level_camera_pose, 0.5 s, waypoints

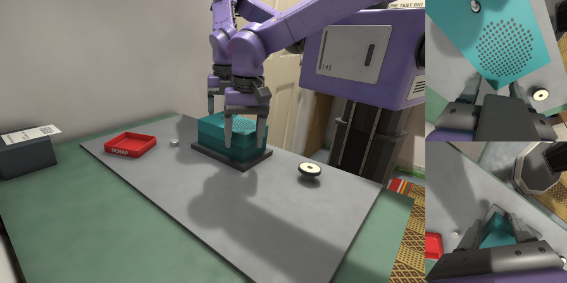R 36 243 708, 0 100 0, 100 0 1, 62. L 78 243 534, 0 100 -1, 100 0 2, 63. Base. Camera 325, 1 42 91, 100 -2 0
R509561427500600500600500501062 L519561384500600499600500502063 B500500500

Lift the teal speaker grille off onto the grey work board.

R509561427500600500600500501030 L520561383500600501600500502030
